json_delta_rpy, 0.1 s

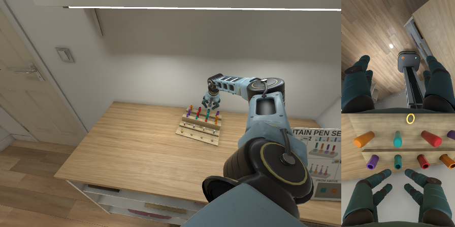R 405 -739 89, 13 -31 -94, 92 39 0, 26, tips 19 -21 131, 19 21 131, -19 21 131, -19 -21 131. L 509 214 324, 0 0 -100, 0 -100 0, 112, tips 19 66 131, 19 -66 131, -19 -66 131, -19 66 131. Base. Head -46 41. Camera 112 -62 621, 52 -54 -66, -72 -70 0

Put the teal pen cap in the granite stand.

{}
